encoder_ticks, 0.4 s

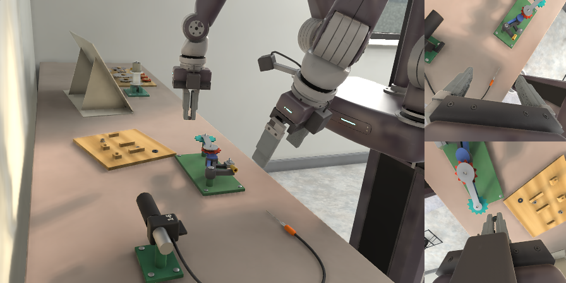R joints 11 12 39 100 1 28 -91, 394 -253 119, 1 0 -100, 98 -20 1, 9. L joints 8 -1 39 115 48 36 67, 350 132 171, 8 -42 -90, -90 -43 13, 94. Torso joints 753. Base. Camera 718 709 419, -36 -87 -34, -93 35 7
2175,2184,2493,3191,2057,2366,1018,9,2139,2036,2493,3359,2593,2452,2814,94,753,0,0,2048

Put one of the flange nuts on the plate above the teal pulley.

2159,2154,2502,3227,2050,2353,602,0,2139,2036,2493,3359,2593,2452,2814,94,753,0,0,2048
